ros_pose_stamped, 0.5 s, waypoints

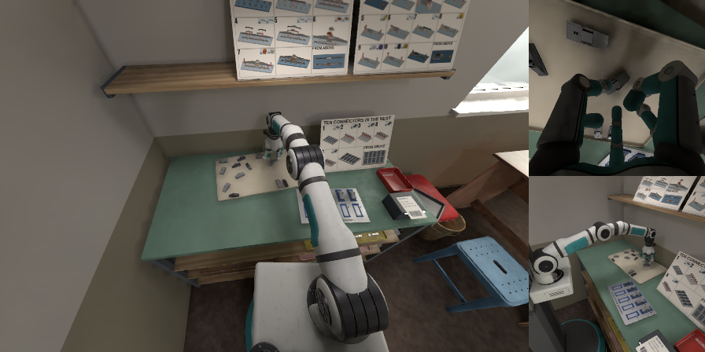R 785 145 59, -1 0 -100, -41 -91 1, 37, tips 0 -26 147, 25 -8 108, 15 21 147, -16 21 146, -25 -9 108. Base. Camera 21 189 794, 64 1 -77, 1 -100 0
pose: {position: {x: 0.7848, y: 0.1451, z: 0.0585}, orientation: {x: 0.977, y: -0.211, z: -0.003, w: 0.002}}
gripper: {position: 0.0367}
thumb: {thumb_x: 0.0000, thumb_y: -0.0264, thumb_z: 0.1466}
index: {index_x: 0.0253, index_y: -0.0081, index_z: 0.1082}
middle: {middle_x: 0.0154, middle_y: 0.0212, middle_z: 0.1470}
ring: {ring_x: -0.0156, ring_y: 0.0213, ring_z: 0.1463}
little: {little_x: -0.0254, little_y: -0.0087, little_z: 0.1083}
base: {forward: 0.0000, left: 0.0000, turn_left: 0.000}

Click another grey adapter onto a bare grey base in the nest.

pose: {position: {x: 0.7871, y: 0.1461, z: 0.0222}, orientation: {x: 0.978, y: -0.211, z: -0.001, w: 0.000}}
gripper: {position: 0.0366}
index: {index_x: 0.0254, index_y: -0.0081, index_z: 0.1081}
middle: {middle_x: 0.0150, middle_y: 0.0213, middle_z: 0.1468}
ring: {ring_x: -0.0160, ring_y: 0.0219, ring_z: 0.1464}
little: {little_x: -0.0256, little_y: -0.0085, little_z: 0.1090}
base: {forward: 0.0000, left: -0.0001, turn_left: 0.000}
